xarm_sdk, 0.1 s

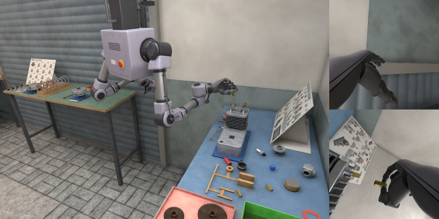R 373 -471 277, -11 -99 1, 96 -10 28, 2, tips 15 33 108, 22 55 109, 5 45 63, -12 43 56, -28 41 51. L 344 282 110, 24 63 -74, -96 26 -9, 96, tips 15 12 123, 26 -105 124, 5 -106 125, -16 -106 122, -40 -102 103. Base. Camera -665 -1066 707, 59 69 -42, 74 -67 -6
right.set_servo_cartesian([372.7, -470.7, 277.3, 88.9, 74.0, -7.2])
right.set_gripper_position(21)
right.move_thumb(15.4, 32.6, 108.1)
right.move_index(21.6, 55.0, 109.3)
right.move_middle(5.0, 44.9, 62.6)
right.move_ring(-11.8, 42.9, 56.0)
right.move_little(-27.8, 40.6, 51.0)
left.set_servo_cartesian([344.3, 281.9, 110.0, -173.4, 42.0, -100.9])
left.set_gripper_position(850)
left.move_thumb(15.0, 12.0, 123.1)
left.move_index(25.9, -105.4, 124.4)
left.move_middle(5.0, -106.2, 125.3)
left.move_ring(-16.1, -106.3, 121.7)
left.move_little(-39.7, -102.0, 103.2)
base.move(0.0, 0.0, 0.0)

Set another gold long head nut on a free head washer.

right.set_servo_cartesian([372.7, -471.0, 277.4, 89.0, 74.0, -7.0])
right.set_gripper_position(0)
right.move_thumb(17.8, 41.6, 104.1)
right.move_index(20.6, 48.0, 106.3)
right.move_middle(5.0, 44.7, 63.0)
right.move_ring(-11.7, 43.0, 56.0)
right.move_little(-27.7, 40.7, 51.0)
left.set_servo_cartesian([344.4, 281.7, 110.0, -173.5, 42.1, -100.9])
base.move(0.0, 0.0, 0.4)
